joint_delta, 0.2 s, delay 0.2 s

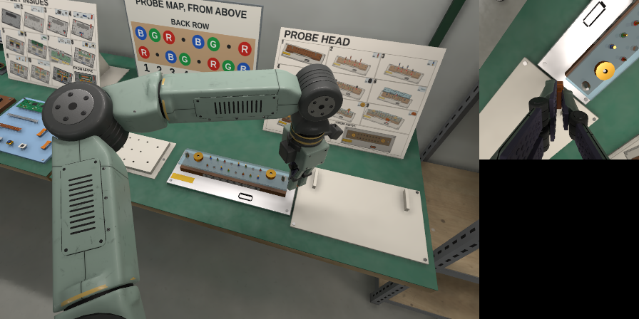R joints -41 107 83 110 72 90 -22, 664 -133 102, 1 -1 -100, 75 67 0, 5. Torso joints 586. Base. Camera 280 -122 621, 60 20 -77, 30 -95 -1

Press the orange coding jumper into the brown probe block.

R398465461556510535784495 B500500500
